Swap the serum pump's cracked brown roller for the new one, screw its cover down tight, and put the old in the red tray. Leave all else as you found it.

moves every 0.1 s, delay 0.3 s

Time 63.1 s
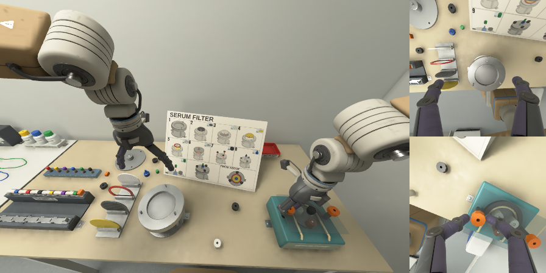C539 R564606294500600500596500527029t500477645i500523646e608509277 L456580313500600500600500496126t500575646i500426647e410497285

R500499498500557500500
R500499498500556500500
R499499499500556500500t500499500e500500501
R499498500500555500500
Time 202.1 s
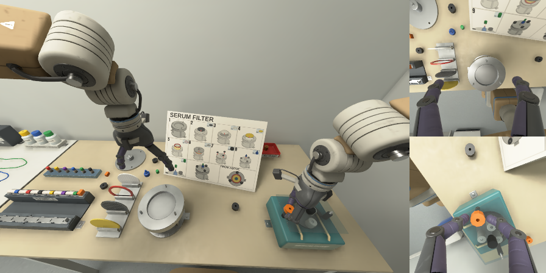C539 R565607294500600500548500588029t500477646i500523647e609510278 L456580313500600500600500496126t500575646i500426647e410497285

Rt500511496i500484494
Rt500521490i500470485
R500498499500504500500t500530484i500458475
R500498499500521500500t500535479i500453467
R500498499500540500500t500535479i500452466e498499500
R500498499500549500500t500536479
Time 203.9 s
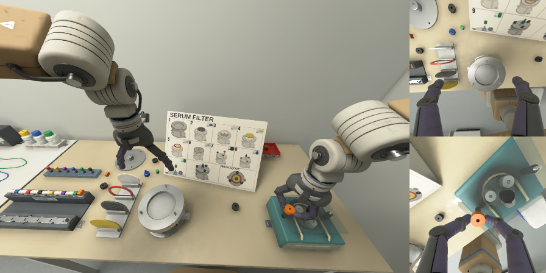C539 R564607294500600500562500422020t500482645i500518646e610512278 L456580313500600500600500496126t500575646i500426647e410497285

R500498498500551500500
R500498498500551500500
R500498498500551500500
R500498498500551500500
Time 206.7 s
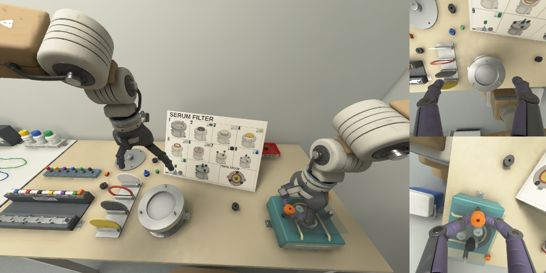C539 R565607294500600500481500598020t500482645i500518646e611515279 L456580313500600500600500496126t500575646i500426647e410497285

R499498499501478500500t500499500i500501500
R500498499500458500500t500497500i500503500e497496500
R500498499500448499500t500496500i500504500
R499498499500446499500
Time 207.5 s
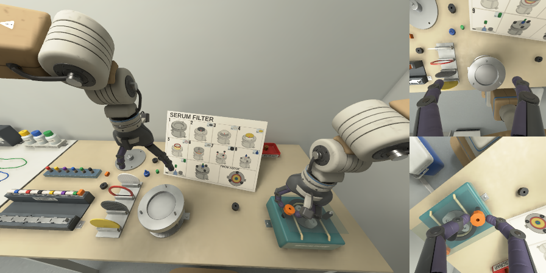C539 R565607294500600500416500554029t500477646i500523646e611514279 L456580313500600500600500496126t500575646i500426647e410497285

R499499499500446500500e498498500
R499498499500446499500
R499498499501445499500
R500499499500446500500
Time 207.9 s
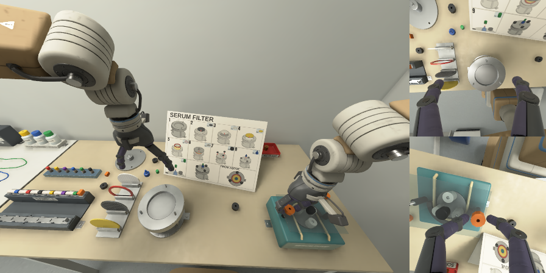C539 R565607294500600500403500477033t500475646i500524646e611514278 L456580313500600500600500496126t500575646i500426647e410497285

R500499499500446500500e499498500
R500499499500451500500t500504500i500495500
R500498498500468500500
R499498499500488500500t500504500
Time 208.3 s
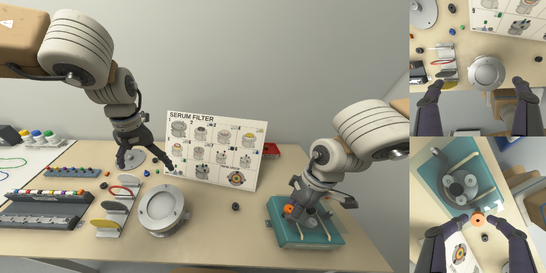C539 R565607294500600500451500413033t500475646i500525646e610513278 L456580313500600500600500496126t500575646i500426647e410497285

Rt500504500i500495500
R499499499t500504500i500499500
Rt500505498i500491497
Rt500520491i500470485
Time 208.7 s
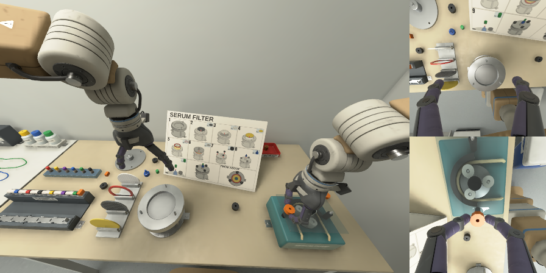C539 R565607294500600500487500401026t500479646i500521647e610513278 L456580313500600500600500496126t500575646i500426647e410497285

R500499499500502500500t500532482i500454470
R500498499500511500500t500535479i500451465
R500498499501520500500t500535479
R499498499501524500500
R499498499500526500500t500534480
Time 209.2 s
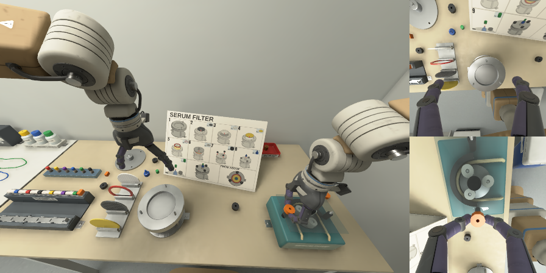C539 R565607294500600500484500401020t500481645i500518646e610513278 L456580313500600500600500496126t500575646i500426647e410497285

R500498499500526500500e498498500
R500498499500526500500
R499498499500525500500
R499498499500525500500
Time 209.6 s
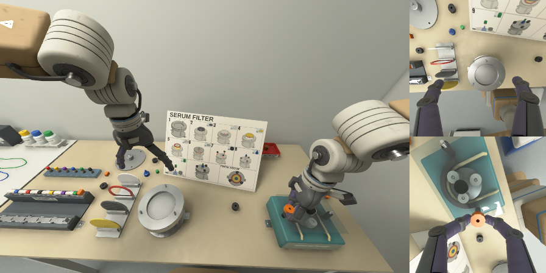C539 R565607294500600500450500414020t500482645i500518646e610514278 L456580313500600500600500496126t500575646i500426647e410497285

R500498499500526500500
R500498499500526500500
R499498499500525500500
R499498499500525500500
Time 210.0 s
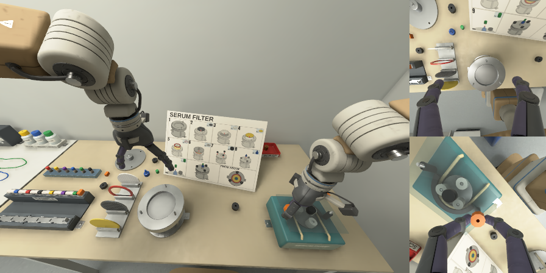C539 R565607294500600500421500439020t500482645i500518646e610513278 L456580313500600500600500496126t500575646i500426647e410497285

R500498499500526500500e498498500
R500498499500526500500
R500498499501526499500
R500498499500525499500
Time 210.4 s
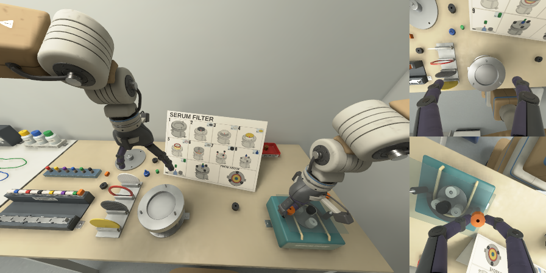C539 R565607294500600500404499472020t500482645i500518646e611514278 L456580313500600500600500496126t500575646i500426647e410497285

R500498499500525500500
R500498499500525500500
R500497499500526500500
R500498499500526500500
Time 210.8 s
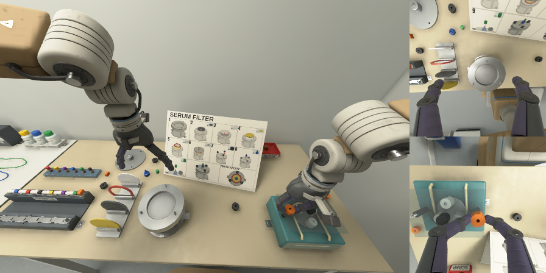C539 R565607294500600500401500510020t500482645i500518646e610514279 L456580313500600500600500496126t500575646i500426647e410497285

R500498499500525500500e499498500
R500497499500525500500
R500498499500526500500
R500498499500526500500
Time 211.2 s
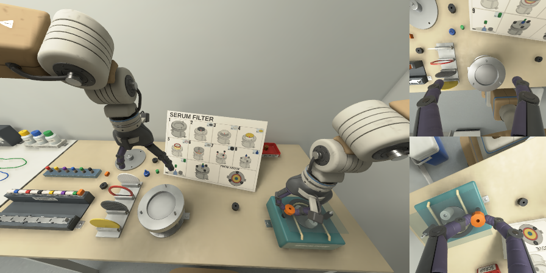C539 R565607294500600500412500547020t500482645i500518646e611515279 L456580313500600500600500496126t500575646i500426647e410497285

R500497499500526499500
R500498499500525499500
R500498499500526500500
R500497499500525500500
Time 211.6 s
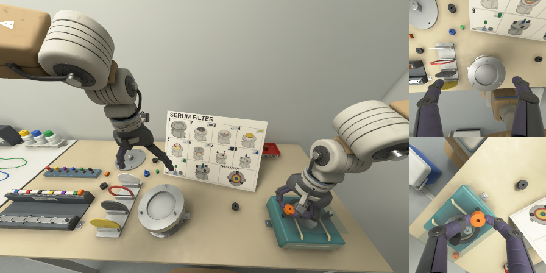C539 R564607294500600500436500577020t500482645i500518646e611515279 L456580313500600500600500496126t500575646i500426647e410497285

R500497499500523500500
R500498499500519500500e499498500
R500498499500511500500
hold
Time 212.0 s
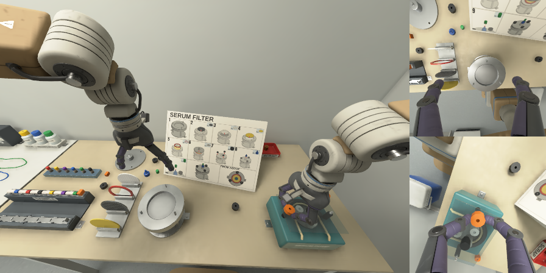C539 R564607294500600500468500595020t500482645i500518646e611516279 L456580313500600500600500496126t500575646i500426647e410497285

hold
Rt500527487i500460477
R500497499500496500500t500510497i500485495
R500497499500477500500t500499500i500501500
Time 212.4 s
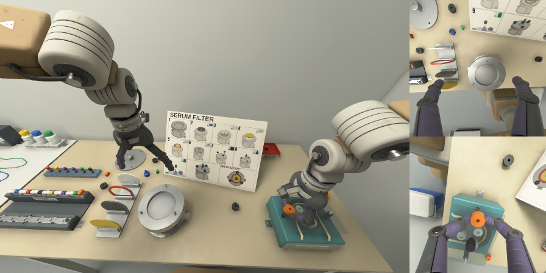C539 R564607294500600500482500598020t500482645i500518646e611515279 L456580313500600500600500496126t500575646i500426647e410497285

R500498499500457500500t500497500i500503500
R500499499500448500500t500497499i500503499e498498500
R500499499500447500500i500502500
R500498498500445500500i500501500
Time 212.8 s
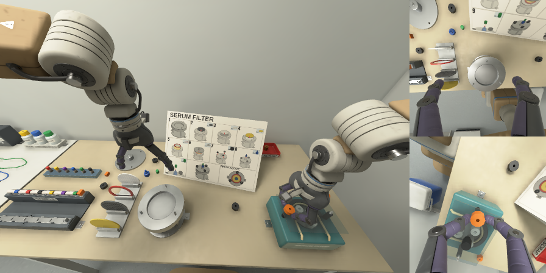C539 R565607294500600500459500591024t500480645i500520646e611515279 L456580313500600500600500496126t500575646i500426647e410497285

R500498498501446500500t500499500i500502500
R500499499501447500500t500498501i500502500e497497500
R499499499500445499500
R499498499500447499500
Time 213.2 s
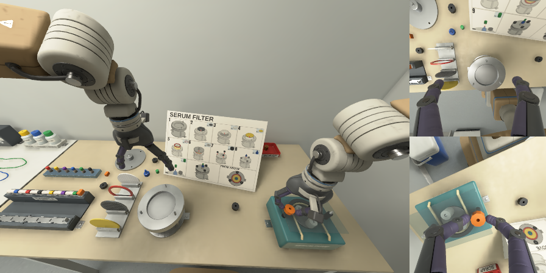C539 R565606294500600500406500535028t500477644i500522646e611514278 L456580313500600500600500496126t500575646i500426647e410497285

R499499499500446500500t500499501
R499499499500446500500i500501501e499500501
R500499499500446500500
R500498499500445500500e498497500
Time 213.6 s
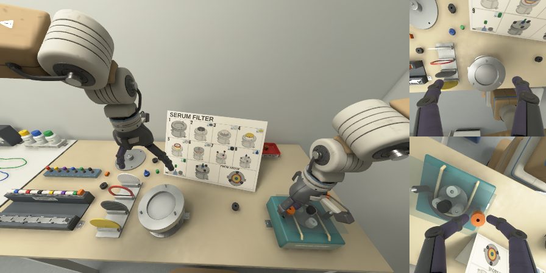C539 R565607294500600500410500457032t500475645i500524646e610513278 L456580313500600500600500496126t500575646i500426647e410497285

R500499499500450500500t500505500i500495500
R499499499501468500500
R499499499501488500500t500505500i500494500
Rt500505500i500495500
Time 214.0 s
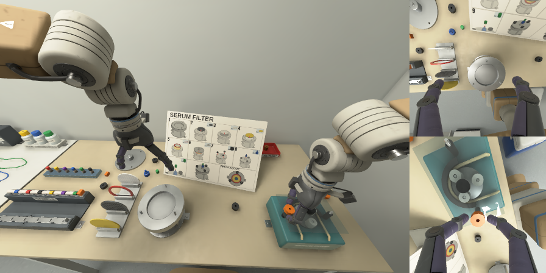C539 R565607294500600500468500405033t500475646i500525647e610513278 L456580313500600500600500496126t500575646i500426647e410497285

R500498498t500507498i500490497
Rt500521490i500469485
Rt500533480i500454469
R500499499500502500500t500536477i500451464
R500498499500510500500t500536478i500450464
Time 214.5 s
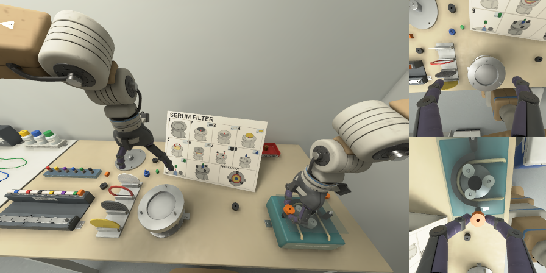C539 R565607294500600501487501401023t500480647i500519647e610513278 L456580313500600500600500496126t500575646i500426647e410497285

R499498498500520500500
R499498498500525500500
R499497498500526500500e498498500
R499498498500526500500
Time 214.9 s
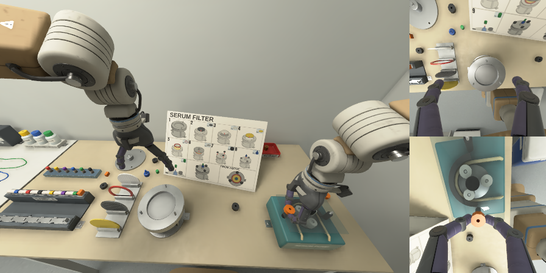C539 R565607294500600500477500403020t500482645i500519646e610513278 L456580313500600500600500496126t500575646i500426647e410497285

R499498498500525500500
R499497498500526500500
R499498498500526500500
R499498499500526500500
